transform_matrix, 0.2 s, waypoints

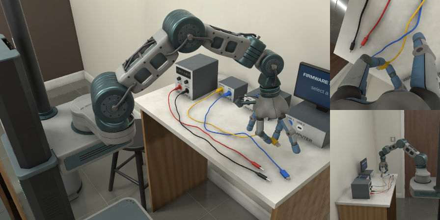R 512 -391 69, 3 -18 -98, 100 -8 5, 9, tips 0 -13 156, 100 0 155, 0 16 158, -97 0 156. Base. Camera -217 -859 701, 47 71 -53, 81 -58 -5
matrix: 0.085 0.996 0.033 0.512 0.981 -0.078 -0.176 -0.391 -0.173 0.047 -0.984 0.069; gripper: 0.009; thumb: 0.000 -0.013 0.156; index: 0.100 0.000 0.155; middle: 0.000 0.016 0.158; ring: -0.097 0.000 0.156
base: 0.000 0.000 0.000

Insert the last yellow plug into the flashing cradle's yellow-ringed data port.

matrix: -0.189 0.967 0.171 0.525 0.947 0.225 -0.229 -0.357 -0.260 0.119 -0.958 0.073; gripper: 0.000; thumb: 0.000 0.022 0.129; index: 0.099 0.000 0.156; middle: 0.000 -0.037 0.107
base: 0.000 0.000 -0.001
